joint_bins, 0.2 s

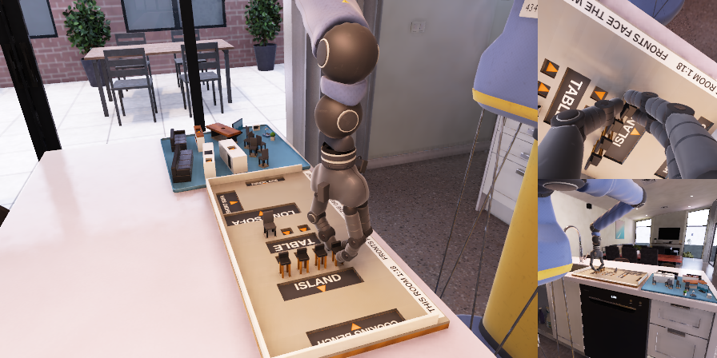R joints 98 5 -115 95 -65 9 62, 697 126 61, -6 -1 -100, -44 90 2, 5, tips 0 -17 177, 15 5 176, -15 17 178. Torso joints 845. Base. Camera 991 678 515, -25 -86 -45, -96 29 -3

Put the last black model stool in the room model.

128 135 126 140 139 114 132 0 128 128 128 128 128 128 128 128 128 128 128 128 128
